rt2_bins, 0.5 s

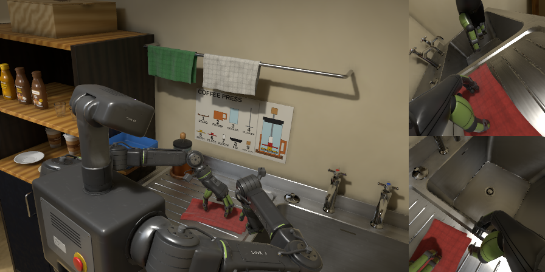R 537 -100 67, 18 61 -77, 33 -77 -54, 25, tips 15 27 124, 23 66 125, 6 66 125, -10 40 66, -21 39 59. L 568 58 25, 0 -1 -100, -30 95 -1, 70, tips 15 -4 125, 24 -89 125, 6 -89 125, -10 -40 66, -21 -39 60. Base. Camera -359 -605 832, 72 57 -40, 64 -77 4

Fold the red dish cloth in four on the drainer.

0 128 128 128 128 128 128 190 128 128 128 128 128 128 128 128 128 128 128 128 128 128 128 129 127 120 129 128 137 70 128 128 128 128 128 128 128 128 128 128 128 128 128 128 128 128 128 128
